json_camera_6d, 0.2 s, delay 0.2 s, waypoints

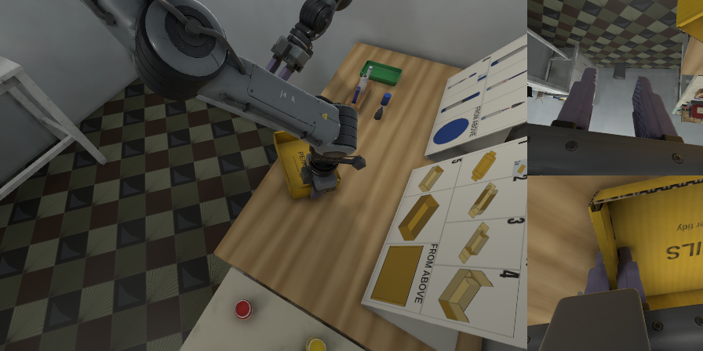R 144 44 711, 4 54 84, -22 -82 53, 11. L 18 -268 740, -58 73 36, 57 68 -46, 40. Base. Camera 1445, -4 -54 -84
{"right": {"position": [0.144, 0.044, 0.711], "rotation": [-0.976, 0.200, -0.086, -0.215, -0.821, 0.530], "gripper": 0.011}, "left": {"position": [0.018, -0.268, 0.740], "rotation": [0.579, 0.064, 0.813, 0.573, 0.678, -0.461], "gripper": 0.040}, "base": [0.000, 0.000, 0.000]}

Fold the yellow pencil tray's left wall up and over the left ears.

{"right": {"position": [0.146, 0.042, 0.712], "rotation": [-0.997, -0.043, 0.069, 0.073, -0.841, 0.536], "gripper": 0.009}, "left": {"position": [0.010, -0.278, 0.744], "rotation": [0.572, 0.070, 0.817, 0.571, 0.681, -0.458], "gripper": 0.040}, "base": [0.000, 0.000, 0.000]}
